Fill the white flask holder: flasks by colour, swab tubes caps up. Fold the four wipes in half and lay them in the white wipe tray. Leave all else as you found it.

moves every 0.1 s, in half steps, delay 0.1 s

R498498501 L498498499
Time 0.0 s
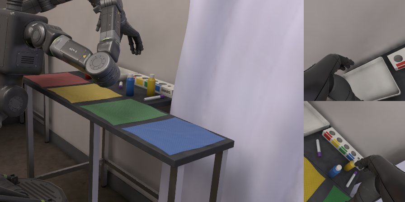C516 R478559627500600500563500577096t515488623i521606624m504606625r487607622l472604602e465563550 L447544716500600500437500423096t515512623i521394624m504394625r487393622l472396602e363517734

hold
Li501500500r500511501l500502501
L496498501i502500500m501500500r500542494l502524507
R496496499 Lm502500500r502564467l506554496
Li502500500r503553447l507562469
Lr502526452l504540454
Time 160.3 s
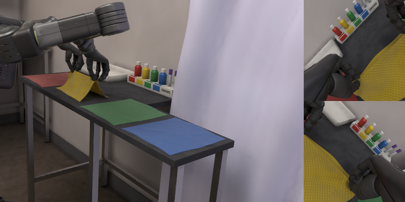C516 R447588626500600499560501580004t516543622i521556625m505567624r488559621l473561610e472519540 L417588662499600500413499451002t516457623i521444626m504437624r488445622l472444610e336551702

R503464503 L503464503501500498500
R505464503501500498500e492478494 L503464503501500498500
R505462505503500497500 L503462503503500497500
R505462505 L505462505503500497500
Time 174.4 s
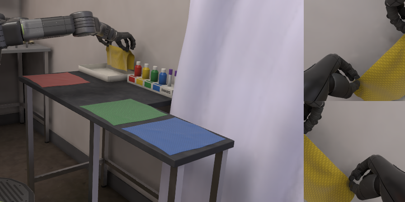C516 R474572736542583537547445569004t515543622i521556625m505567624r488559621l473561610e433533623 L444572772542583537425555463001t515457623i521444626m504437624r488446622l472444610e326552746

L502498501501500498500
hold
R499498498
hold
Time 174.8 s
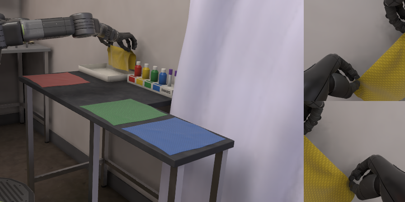C516 R476572738543582538547444568004t515543622i521556625m505567624r488559621l473561610e432534625 L445572773543582538426556463001t515457623i521444626m504437624r488446622l472444610e327553746

L498498499
hold
hold
hold
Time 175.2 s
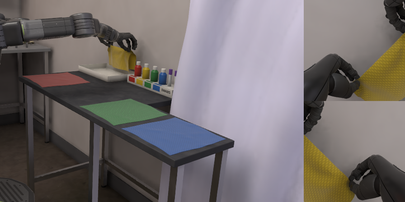C516 R476572738543582538547444568004t515543622i521556625m505567624r488559621l473561610e432534625 L445572773543582538426556463001t515457623i521444626m504437624r488446622l472444610e327553746

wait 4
R498500499 L498500499
R497504497 L498504499
R497512497 L498512499
R497518497e500508506 L498518499
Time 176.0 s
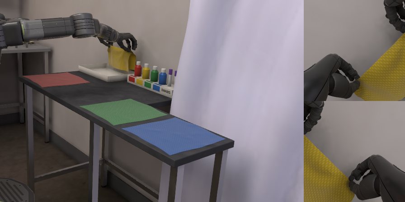C516 R476573738543582538547444568004t515543622i521556625m505567624r488559621l473561610e432534625 L445573773543582538426556463001t515457623i521444626m504437624r488446622l472444610e327553746

R495524495 L495524497
R492526494 L492526494
R486520487500502500500 L484520488
R481514482 L479514483e483508507
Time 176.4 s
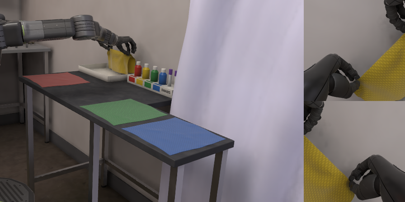C516 R475578737543582538547444568004t515543622i521556625m505567624r488559621l473561610e433536624 L445578772543582538426556463001t515457623i521444626m504437624r488446622l472444610e326556746

R476506479 L476508479
R475504478498500501500 L475504478
R475506478 L474504478498500501500
R476504479499500502500 L476504479498500501500
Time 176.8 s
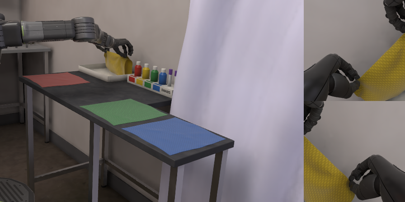C516 R471580733543582537547444568004t515543622i521556625m505567624r488559621l473561610e434538621 L440580768543582538426556463001t515457623i521444626m504437624r488446622l472444610e322558748

R474506478499500502500 L476506479497500503500
R475506478499500502500e505494486 L476506479
R476508479497500503500 L475506478499500502500
R478508479497500503500 L476508479497500503500
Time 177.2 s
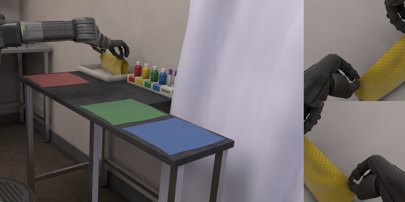C516 R466582729542583537548445569004t515543622i521556625m505567624r488559621l473561610e436537617 L435582764542583536425555462001t515457623i521444626m504437624r488446622l472444610e318560749

R478510479497500503500 L476510479497500503500
R478512481497500503500 L478512481497500505500e489498505
R479514483497500505500 L478514481497500505500
R479514483497500505500 L479514483497500503500
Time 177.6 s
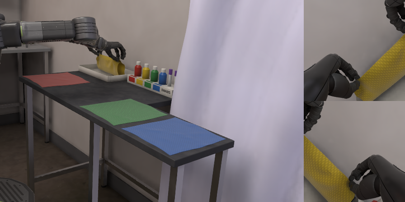C516 R461585725541585535549448570004t515543622i521556625m505567624r488559621l473561610e437537614 L431585760540585535424552461001t515457623i521444626m504437624r488446622l472444610e315561750

R478516481497500505500 L478518481497500505500
R479516483495500503500t501507498 L479518483497500505500
R481518484495500503500 L481518484495500505500
R483520484495500505500 L484520486495500505500
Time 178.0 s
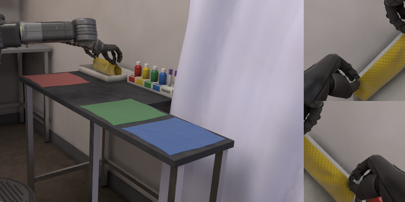C516 R457588722538587533551451571004t515543622i521556625m505567624r488559621l473561610e437538612 L427588757538586533423549460001t515457623i521444626m504437624r488446622l472444610e312562751

R484524486496500507500m500499500e501502496 L486522487495500505500
R486524487495500505500t501507497i499493497r500499500l500499500 L486524485495500505500
R487524489493498506500 L486524487494500508500
R487526489494500508500 L487524489494500508500
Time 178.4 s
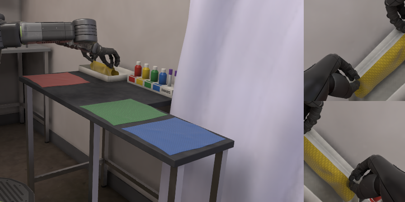C516 R454593719534589530553456573003t515544622i521557625m505567624r488559621l473561610e438539611 L424593754535589530421545458001t515457623i521444626m504437624r488446622l472444610e311563751

R489522490494500508500 L490522492494500508500
R492520494493500506500 L492520494493500506500
R495512495495500505500 L495512497495500505500
R497508497 L497508497
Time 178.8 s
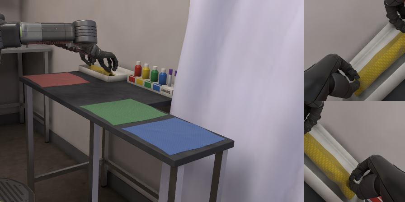C516 R452599717530592525554462575003t515544622i521557625m505567624r488558621l473560610e438540611 L421599752530592526419539456001t515457623i521444626m504437624r488446622l472444610e310565751

hold
hold
hold
R500494500 L500494500
R503490503 L503490503e504490501
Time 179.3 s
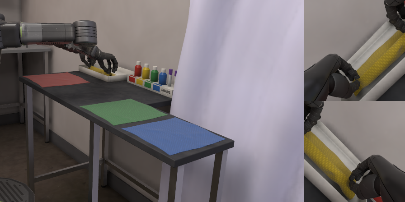C516 R452600717528593525555463575003t515544622i521557625m505567624r488558621l473560610e438540611 L421600752528593525418537456001t515457623i521444626m504437624r488446622l472444610e311565751

R506482507501500498500 L508482506501500498500e506488500
R511476510503500495500 L511474510503500495500e508488500
R516468512505500495500 L514468513505500495500
R519464516505500495500e496486509 L517466516505500495500
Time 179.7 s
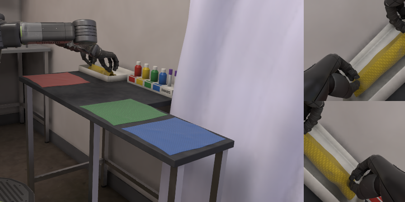C516 R453597718530592525555462575003t515544622i521557625m505566624r488558621l473560610e437539612 L423597753530592526419538456001t515457623i521444626m504437624r488446622l472444610e311563751

R519464516505500495500e496484509 L519464516505500495500
R519464516505500495500e496488509 L519462516505500495500
R517464516505500495500e496492509 L519464516505500495500
R519464516507500494500e496490509 L519462516505500495500
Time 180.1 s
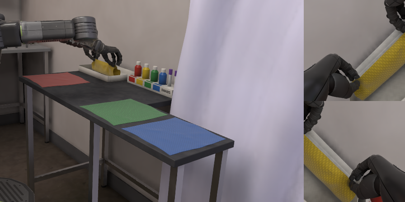C516 R457590722533590528553458573003t515544622i521557625m505566624r488558621l473560610e437536613 L427590757533590529420543458001t515457623i521444626m504437624r488446622l472444610e314560751

R518466514507500494500e496492509 L518464514507500494500
R519464516505500495500 L517464516507500494500
R519462518504500493500 L517464516504500493500
R519466518506500492500 L519466518504500493500
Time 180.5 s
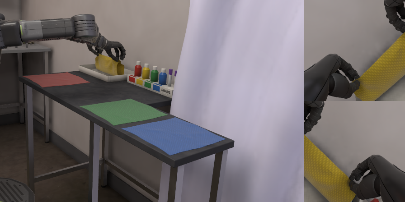C516 R462583726536588532551453572003t515544622i521557625m505566624r488558621l473560610e436534615 L431583761536587532422547459001t515457623i521444626m504437624r488446622l472444610e316557750

R521470517506500492500 L522470519506500492500
R524474519506500492500 L524472521508500492500
R525478522508500492500 L525478522508500492500
R527482524510498489500 L527482524510500489500
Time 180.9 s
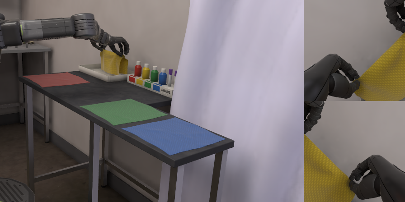C516 R467577730541584535549447570003t515544622i521557625m505566624r488558621l473560610e435534617 L436577765541584535424553461001t515457623i521444626m504437624r488446622l472444610e319556749

R529486523510500489500 L527488524510500489500
R529490523510500489500 L527492524510500489500
R525492522510500489500e492516525 L526492522510500489500
R522494519508500492500 L522492519508500490500
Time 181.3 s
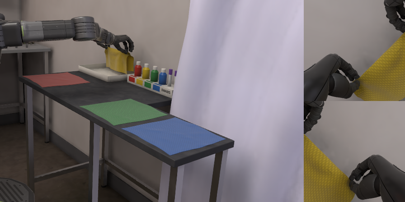C516 R473575735547579540544440567003t515544622i521557625m505566624r488558621l473560610e434537621 L442575770546579540428560465001t515457623i521444626m504437624r488446622l472444610e323557747

R516494512507500494500 L516492512506500492500
R508496506505500495500 L508494508
R502494501 L503496503501500498500
R500496500
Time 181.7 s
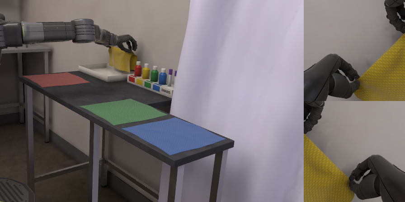C516 R477574739550575544541435564003t515544622i521557625m505566624r488558621l473560610e433540624 L446574774550575544431565468001t515457623i521444626m504437624r488446622l472444610e326559745

hold
hold
hold
hold
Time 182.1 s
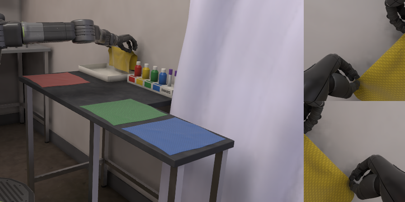C516 R477574739551574544541434563003t515544622i521557625m505566624r488558621l473560610e433540624 L446574774551574544432566468001t515457623i521444626m504437624r488446622l472444610e326559745

hold
hold
hold
hold
